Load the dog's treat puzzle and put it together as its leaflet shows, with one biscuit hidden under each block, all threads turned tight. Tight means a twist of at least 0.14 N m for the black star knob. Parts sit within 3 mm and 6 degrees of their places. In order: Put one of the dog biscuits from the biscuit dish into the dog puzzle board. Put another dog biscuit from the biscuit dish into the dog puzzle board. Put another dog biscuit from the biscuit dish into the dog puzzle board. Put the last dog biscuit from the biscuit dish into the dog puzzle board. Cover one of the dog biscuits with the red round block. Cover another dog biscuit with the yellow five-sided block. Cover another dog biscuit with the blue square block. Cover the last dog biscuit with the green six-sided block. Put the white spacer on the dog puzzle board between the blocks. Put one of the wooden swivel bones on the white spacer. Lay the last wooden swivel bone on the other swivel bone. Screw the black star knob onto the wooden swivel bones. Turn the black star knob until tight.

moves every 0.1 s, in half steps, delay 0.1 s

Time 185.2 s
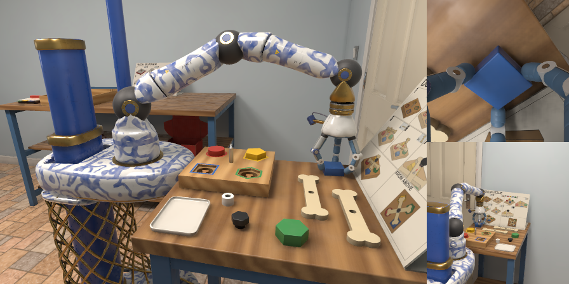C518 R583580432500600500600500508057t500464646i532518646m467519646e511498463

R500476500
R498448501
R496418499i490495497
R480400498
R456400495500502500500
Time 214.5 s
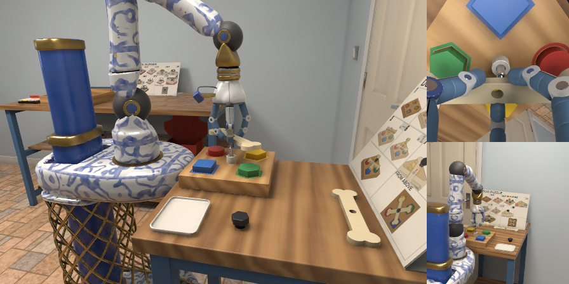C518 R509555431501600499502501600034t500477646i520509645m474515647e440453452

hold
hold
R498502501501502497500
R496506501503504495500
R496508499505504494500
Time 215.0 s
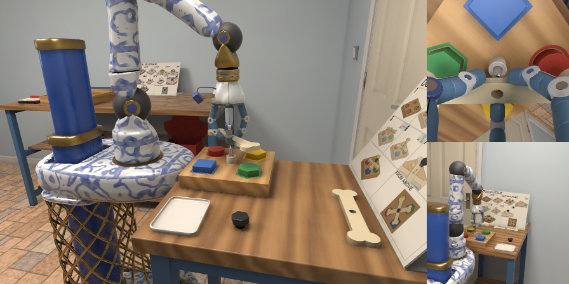C518 R509556431501600500501500600034t500477646i519509646m474515647e440453452

R500510500
R500510500499502498500
R500510500
R500510500i495502499
R500510500
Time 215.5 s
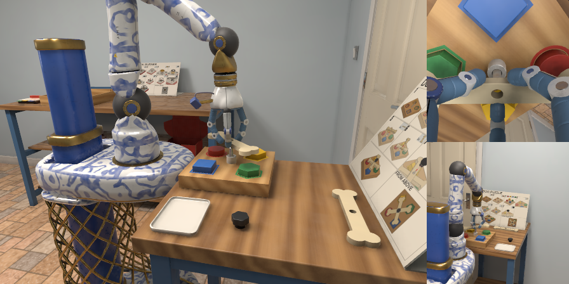C518 R508559431504600501503499600034t500477646i519509646m474515647e440453452

R500510500
R499510498
R500510500
R500510500
R500510500i496499498m510495497
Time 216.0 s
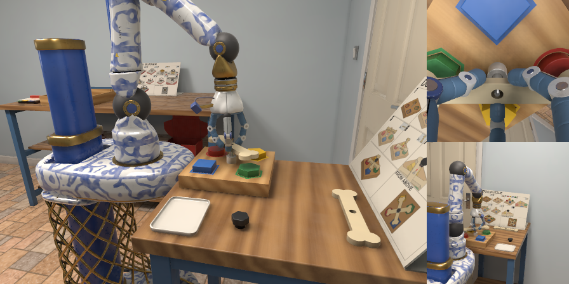C518 R508562431504600501503499600034t500477646i519510646m474515647e442453453

R500510500
R500510500
R500510500
R500510500
R500508500
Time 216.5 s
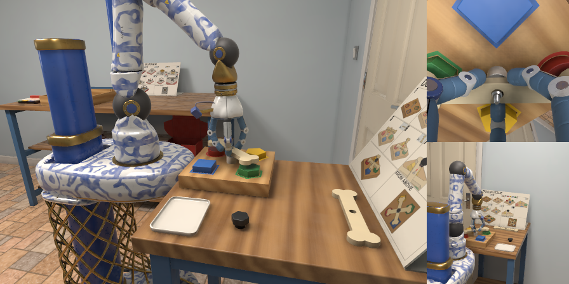C518 R508565431504600501503499600033t500477646i519509645m474515647e444453453

R500508500
R498510501i495501499m508494497
R498508501
R500504500
hold
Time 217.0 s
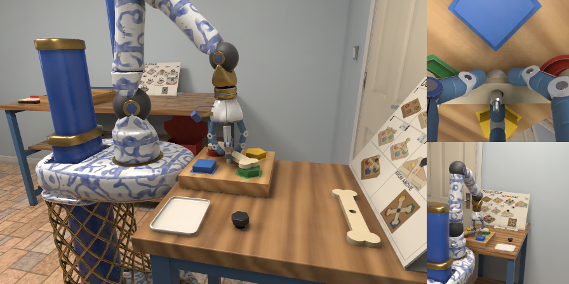C518 R508567431504600501503499600033t500477646i519509645m474514647e446454454

hold
Rt500501500i498501500m504497499
Rt500499500i499500500m500500501
Ri501501500m499500500
Rt500498500i502501500m499501500
Rt500498500i502502500m499501499
Rt500497500i503502500m498501499
Rt500491500i508506500m494503499
Ri508506501m496503500
Rt500494501i507506501m499501500
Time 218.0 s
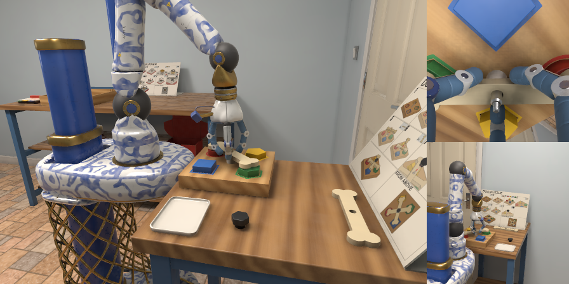C518 R508567431504600501503499600043t500472646i523511645m470517647e446454454

Rt500497501
R500490500
R500474500
R508454493
R523432480
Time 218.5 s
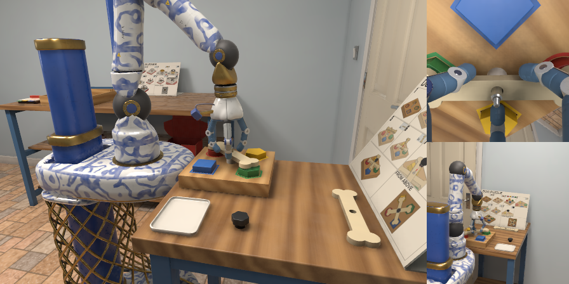C518 R508565431504600501503499600054t500465647i530517646m469518647e444453453

R546440460
R569468440
R586492429500496500500
R590502425498492501500e623530509
R589504424498490501500
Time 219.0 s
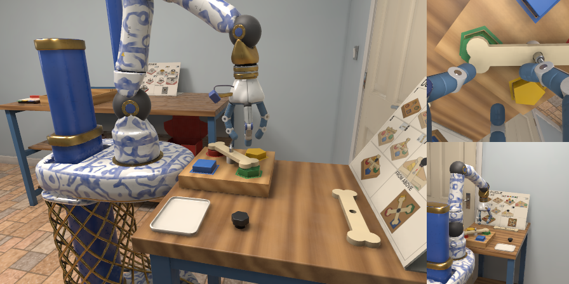C518 R523553419503600502502498600054t500465647i530517646m469518647e456455454

R593504422498488501500
R591504423497486499500
R589502424497486499500
R589502424497488499500
R591504423499488498500
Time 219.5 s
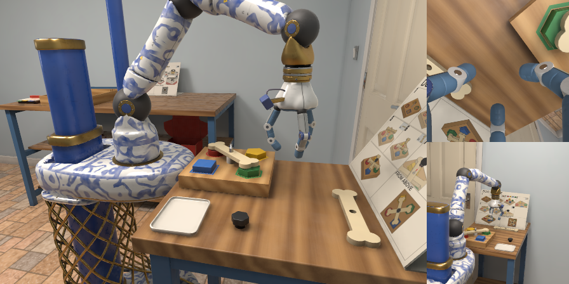C518 R547554399501600501490499600054t500465647i530517646m469518647e485469448

R590506425499488498500
R585510429497488499500
R575522438497488499500
R554554453499488498500
R533578471499488498500
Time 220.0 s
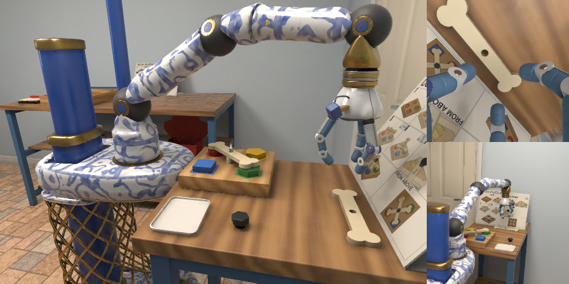C518 R569556381500600500479500598054t500465647i530517646m469518647e504495429

R517568486499490498500
R505542496499492498500
R502520499e507506508
Re504504507
R500500500
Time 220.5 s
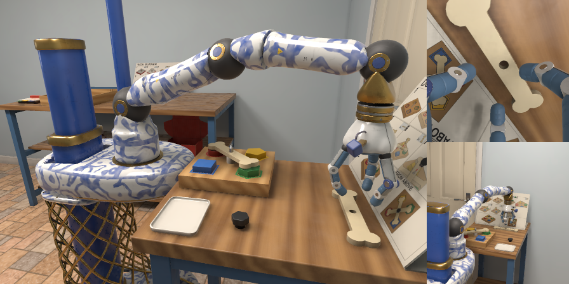C518 R574571377500600500471500596054t500465647i530517646m469518647e508506424

hold
hold
R500510500
R498522501
R498536501
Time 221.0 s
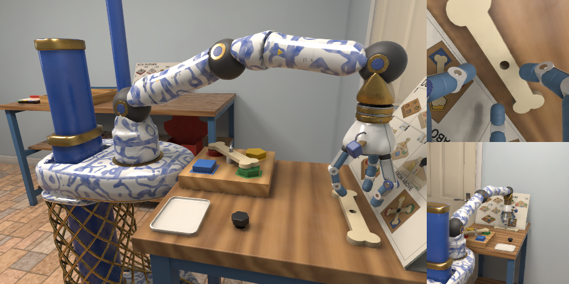C518 R574572377501600500471500596054t500465647i530517646m469518647e508505425

R498546501
R498542501
R501526502
R501512502
R500504500
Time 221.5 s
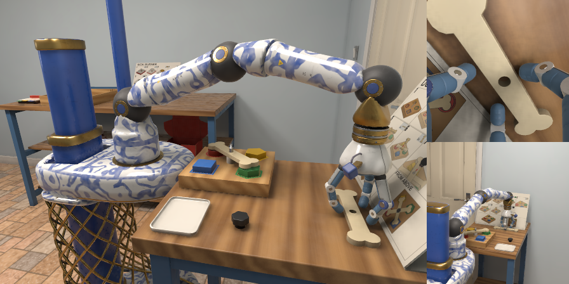C518 R573581377500600500471500596054t500465647i530517646m469518647e509507426

hold
hold
Rt500505500i496498501m505497500
hold
Rt500506500i496498500m505497500
Rt500506500i495497500m505497500
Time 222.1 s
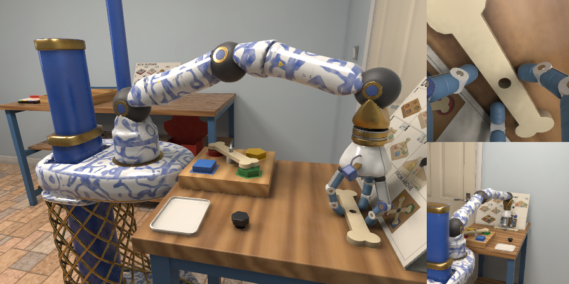C518 R573582377501600500471500596046t500469647i527515647m473515647e509507426

Rt500505500i494497500m505497500
Rt500503500i499500500m505497500
Rt500500499m506497499
Rm506497500
Rm506498500
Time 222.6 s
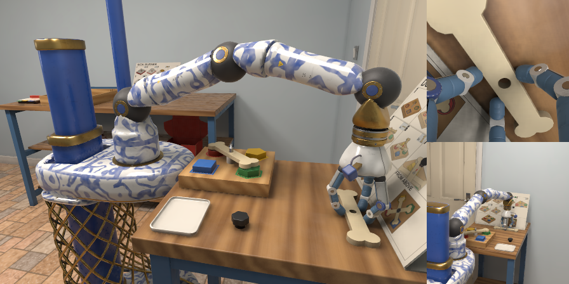C518 R573582377501600500471500596039t500473647i526515648m478512647e509507426

Rm506498499
Rt500502500i494497498m504499498
Rt500506499i490494497m507497496
hold
hold
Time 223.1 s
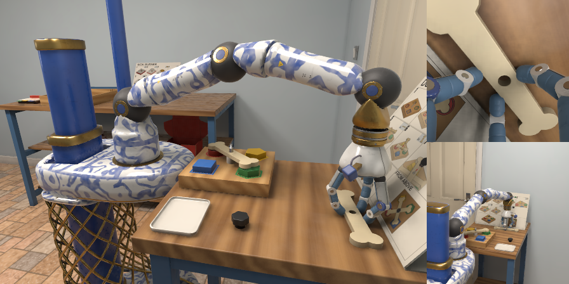C518 R573582377501600500471500596034t500474646i526515647m483509646e509507426

R500490500
R499474503t500502499
R492450509500504500500
R479424519500508500500
R458418534500516500500
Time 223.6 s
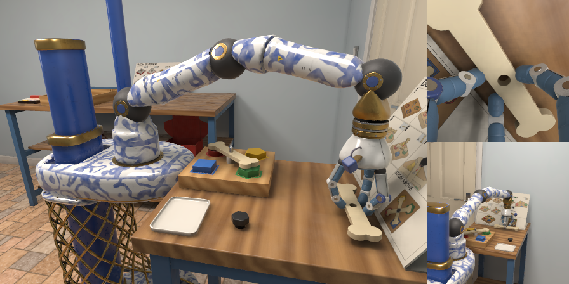C518 R572574378501600500473500596031t500476646i525515647m483507645e506500428

R437432553501524502500e461400569
R422452567501530502500e450400581
R415470575501532502500e439408578
R411480576501532502500e432420570
R411484576501532502500e427428561
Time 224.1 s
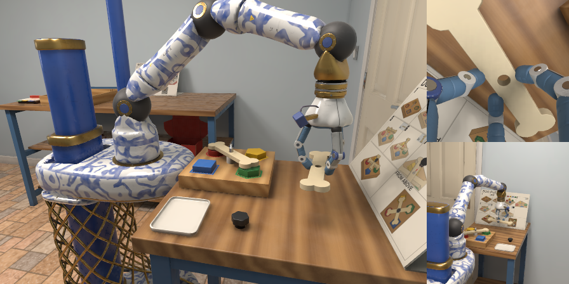C518 R556561392501600500494500600031t500476646i525514647m483507645e495478444

R409484577501530504500e420436553
R411484576503530503500e413444544
R411486576503532503500
R411486576501532504500
R413486576501532504500
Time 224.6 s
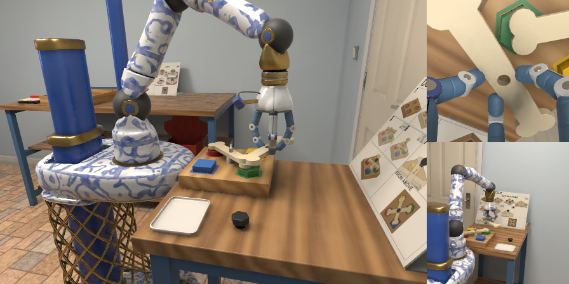C518 R532556413502600500524499597031t500476646i525514647m483507645e471461457

R416490573501532504500
R429498560501528504500
R453508538501522502500
R477510520501514502500
R490506509
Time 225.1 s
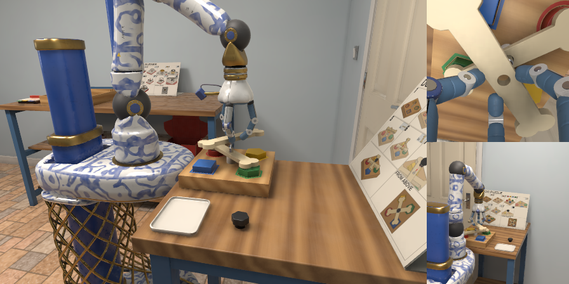C518 R512555430501600500549500587031t500476646i525514647m483507645e444453453

hold
hold
hold
R502500499501500502500
R506504500501502504500
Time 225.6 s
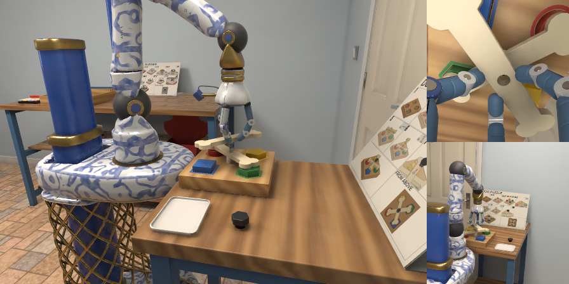C518 R512556430500600500550500586031t500476646i525514647m483507645e444453453

R509506501501504504500
R506508500501504502500
R502510499
R500510500
R500510500
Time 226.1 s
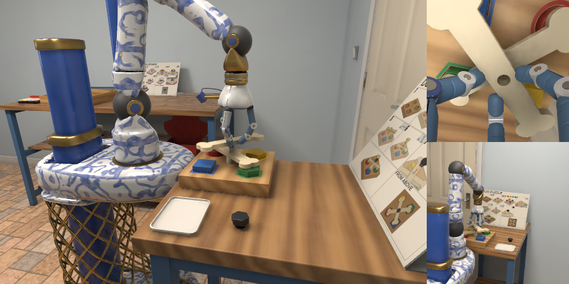C518 R513558430498600501552500585031t500476646i525514647m483507645e449454455

R500510500
R500510500
R500510500
R500510500
R500510500
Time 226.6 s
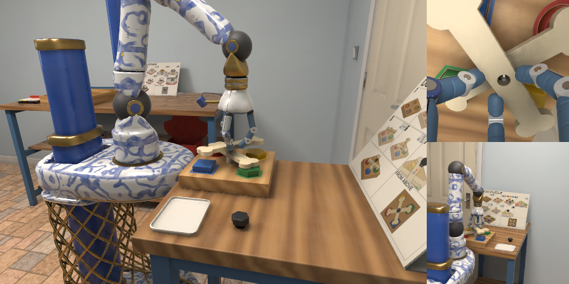C518 R513561430498600501552500585031t500476646i525514647m483507645e450454456

R500510500
R500510500
R500510500
R500508500
hold
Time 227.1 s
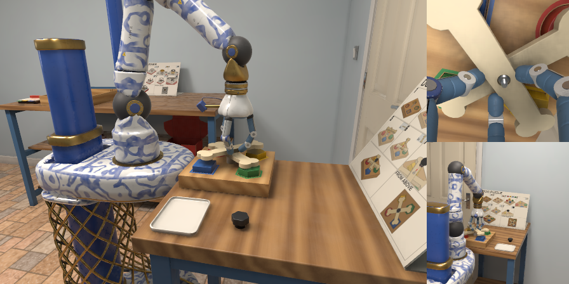C518 R513564430498600501552500585031t500476646i525514647m483507645e453455457

R500500500
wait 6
Rt500500499i494497497m502502499
Rt500495501i499499499m495506501
Rt500491501i503502500m489510502
Rt500491501i504503500m488510502
Ri504503500m490508501
Ri503502500m495503500
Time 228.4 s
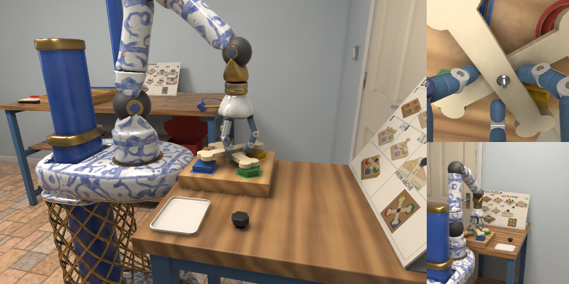C518 R513564430498600501552500585048t500467646i528516647m473515647e453455457

Ri501500500
hold
R500488500
R499474498
R500458479
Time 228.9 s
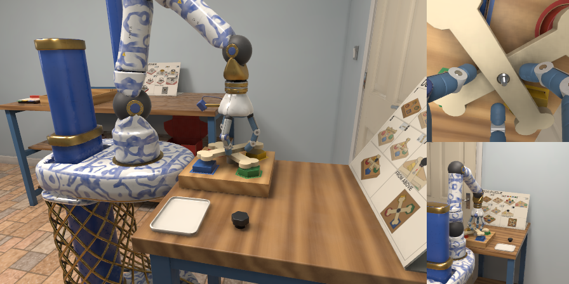C518 R513561430498600501552500585052t500466646i530517647m470517646e451454456

R498446453
R499458425500498500500
R497484404500496500500
R498500396500492500500
R497504390500490500500
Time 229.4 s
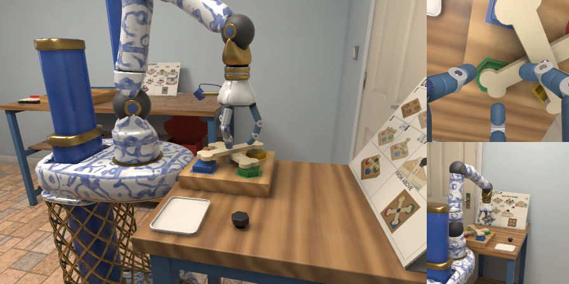C518 R513553413499600501550499586052t500466646i530517647m470517646e452455455

R497504390497488499500
R497504392497486499500
R497504392497486499500
R497508392497488499500
R498528408497488499500e554534453
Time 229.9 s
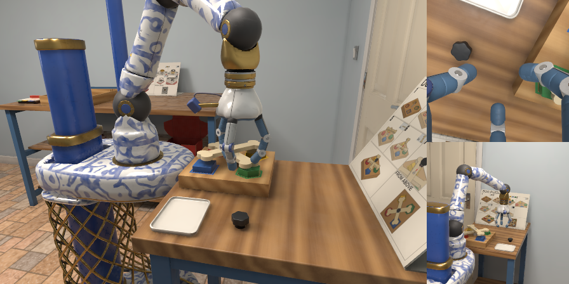C518 R512555380499600501539499592052t500466646i530517647m470517646e473462445

R499554431497488497500e549536457
R500560460497490497500
R500548485497492499500
R499528498497494499500
hold
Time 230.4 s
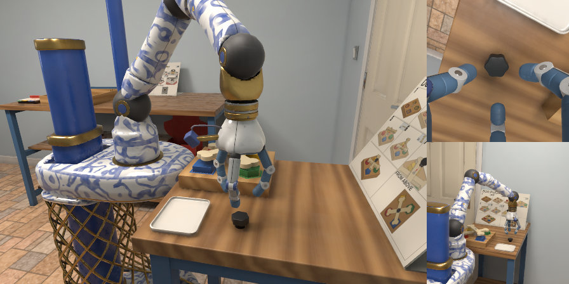C518 R512567370500600500530500595052t500466646i530517647m470517646e481469437

hold
R500510500500502500500t500501500i499500500m501500500
R500524500500504500500t500505500i495498500m504498500
R501542497500506500500
R501552497500506500500t500504500i496498500m504497500
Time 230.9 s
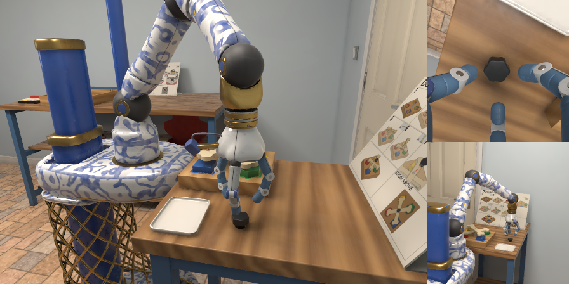C518 R512571370500600500532500595048t500469646i528516647m472516646e482469437

R501544497500506500500t500502499i497498499m503498499
R500530500t500505499i493496498m507496498
R498514501t500501500i499499500m501499500
R500504500500502500500t500503500i496497499m504498499
Rt500498501i503502501m497501501
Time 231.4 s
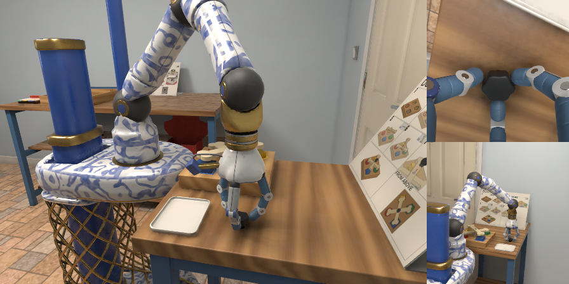C518 R512580370500600500535500594036t500474646i522513646m478513646e486473434

Rm498501501
Rt500501501i499500501m500500501
Rt500505500i497498500m503498500
Rm504498500
Rt500505500i496497500m504498500
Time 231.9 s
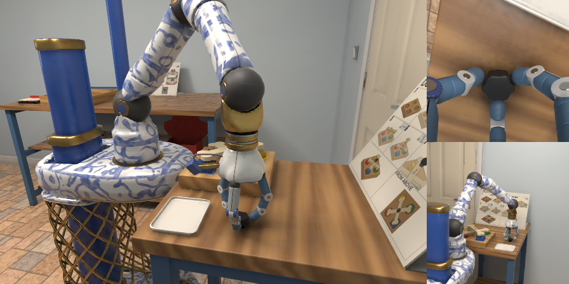C518 R512580370500600501536500593033t500476647i521513646m478512646e486473434

Rt500505500i496498500m504498500
Rt500501500i499499500m501500500
Rt500504498i495497498m505497498
Rt500507496i491494495m509495495
R500498500t500509496i489493495m511494495
R500486500
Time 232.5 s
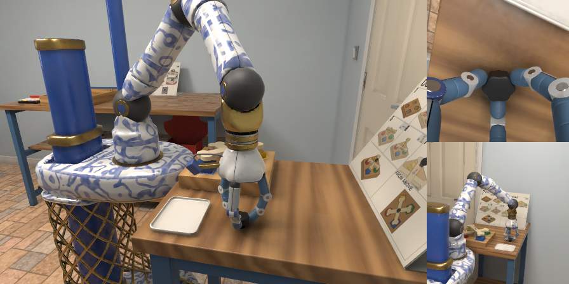C518 R512580370500600501536500593028t500479646i519511646m481511646e486473434

R499468504500498500500i490494495
R499440515500492500500e477474526
R500420532500482500500e462464539
R497424558500472500500e446456547
R498440578500464500500e434454550
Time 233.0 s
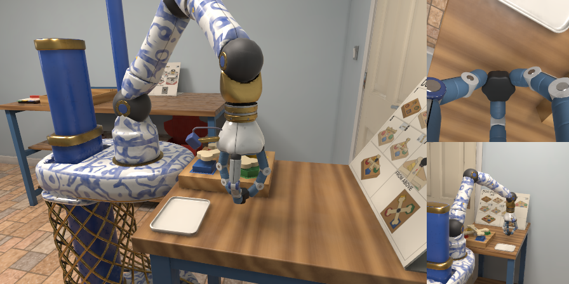C518 R512564377500600500524500597028t500479646i519511646m481511646e477465442

R499458595503460501500
R497472604503460501500
R498480606501460502500
R498482608501460502500
R498482608502460499500
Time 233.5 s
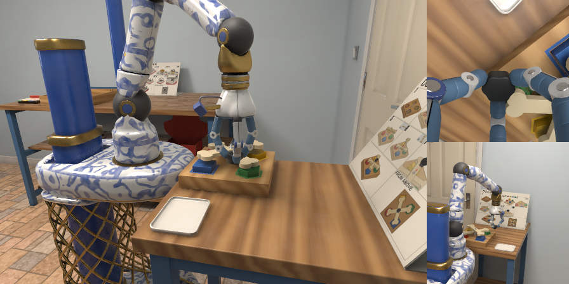C518 R511556404500600499487501599028t500479646i519511646m481511646e456456452

R498482606502460499500
R497486604501460502500
R501492594501462502500
R500500571503468501500
R499508542502476499500
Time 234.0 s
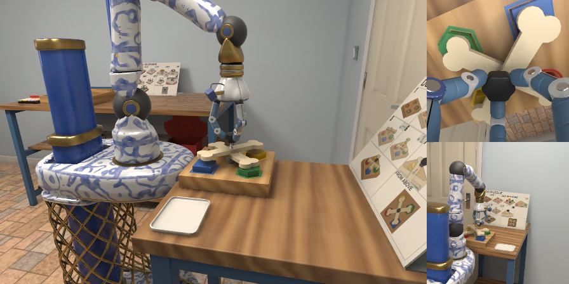C518 R511553428500600499456501590028t500479646i519511646m481511646e442453453

R500506519502488499500
R500502506
hold
hold
hold
R500504500
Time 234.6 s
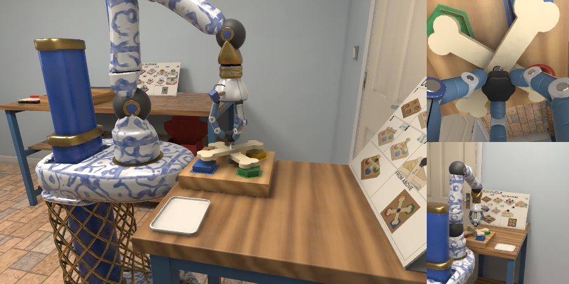C518 R511554432500600500450500586028t500479646i519511646m481511646e441453453

R502508499
R502510499
R500510500
R500510500
R500510500
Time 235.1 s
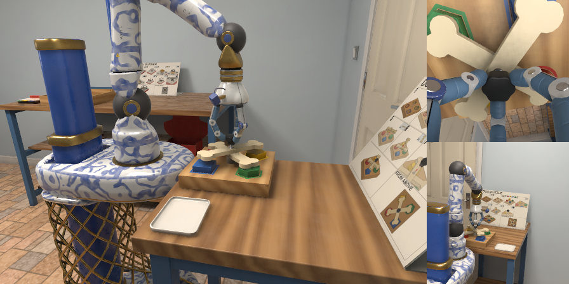C518 R511556432500600500450500586028t500479646i519511646m481511646e443453453

R500510500i490495495m509494496
R500510500
hold
R500498500
hold
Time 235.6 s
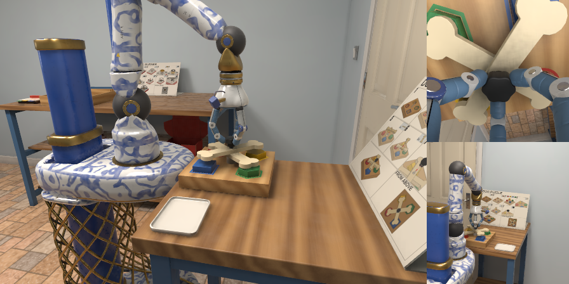C518 R511558432500600500450500586028t500479646i519511646m481511646e444453453

hold
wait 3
R500500500500534500500
R500500500500572500500
R501500502500596500500
R501500502501606502500
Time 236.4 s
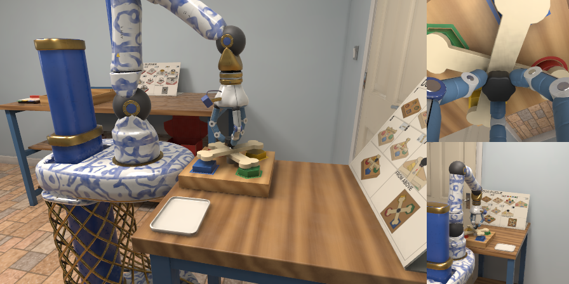C518 R511558432500600500482500598028t500479646i520511646m481511646e443453453

R500500500501610502500
R500500500500610500500
R501500502500612500500
R501500502500612500500
R503500501500610500500
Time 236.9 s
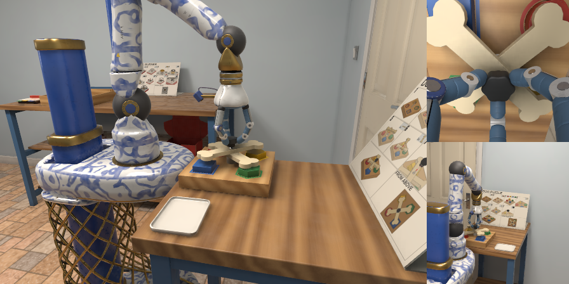C518 R511558432500600500576500565028t500478646i520511646m481511646e444453454

R502500499500610500500
R502500499500612500500
R502500499500612500500
R502500499499614498500
R502500499499614498500
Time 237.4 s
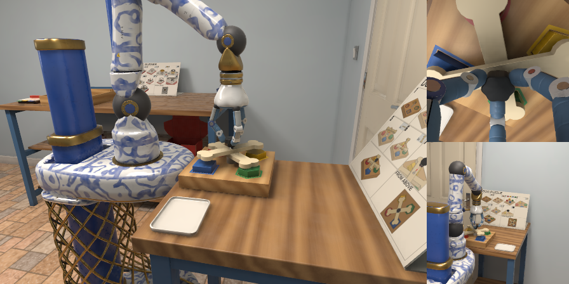C518 R511558432500600500590500457028t500478646i519511645m481511646e444453454

R502500499500610500500i490497496
R502500499500610500500
R502500499500612500500
R500500500499612498500
R500500500500612500500
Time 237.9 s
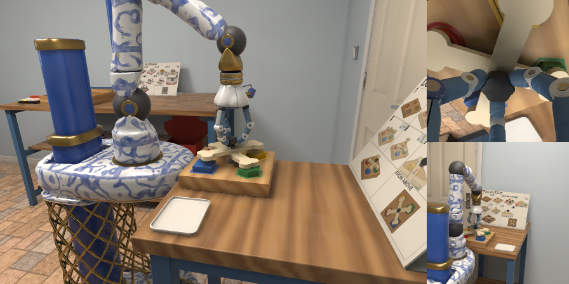C518 R511558432500600500519500402028t500478646i519511645m480511646e444453454

R499500498500612500500
R499500498500612500500
R500500500498612501500
R500500500498612501500
R500500500500610500500
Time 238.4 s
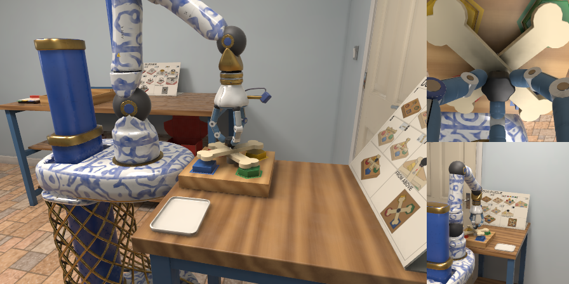C518 R511558432500600500425500434028t500479646i519512645m480511646e444453454

R499500498500600500500i491495497
R500500500498584501500
R500500500498550501500
hold
R500500500500502500500
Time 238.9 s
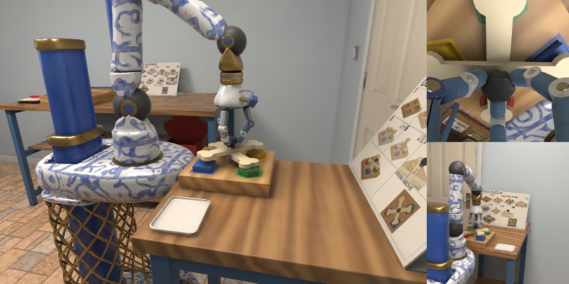C518 R511558432500600500400500500028t500479646i519511646m481511646e444453454

hold
Rt500506498i492496497m507495497
R500500500500496500500t500502499i497499499m502498499
R500500500500492500500t500499500i501500500m499500500
R500500500500490500500t500499500i501501500m499501500
R500500500500484500500t500498500i502501500m499501500
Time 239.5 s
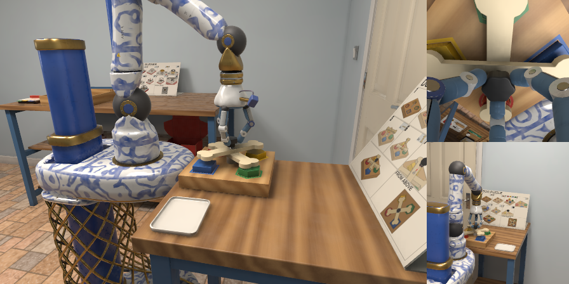C518 R511558432500600500400500496031t500477646i520512646m479511646e444453454

R500500500500460500500t500498500i502501500m498502500
R500500500500432500500t500496500i503502500m497502500
R500500500502410499500i502501500
R500500500502396499500t500497500i502501500
R499500498500392500500
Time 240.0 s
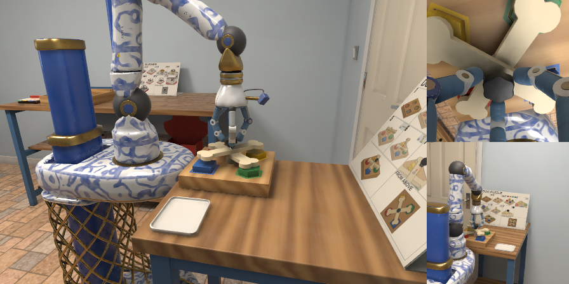C518 R511558432500600500425500434039t500473647i523514646m476513646e444453454

R500500500500392500500
R500500500500392500500i501500500
R500500500500392500500
R500500500500392500500
R500500500500390500500
